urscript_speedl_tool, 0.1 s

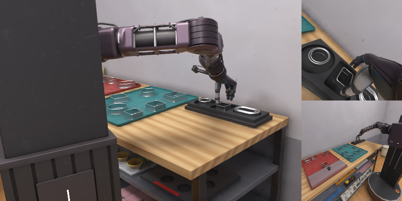R 268 369 1178, 2 100 -2, 76 0 65, 64, tips 12 1 105, 20 78 105, 6 78 106, -8 34 50, -18 34 45. Base. Camera 428, -2 29 96, 100 5 0

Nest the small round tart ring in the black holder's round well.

speedl(in_tool([-0.070, 0.083, -0.060, 0.01, 0.06, 0.30]), a=5)
rq_move(39)
set_thumb([0.000, 0.000, 0.000])
set_index([0.000, 0.000, 0.000])
set_middle([0.000, 0.000, 0.000])
set_ring([0.000, -0.001, 0.016])
set_little([0.000, 0.000, 0.019])
set_base([0.000, 0.000, 0.00])
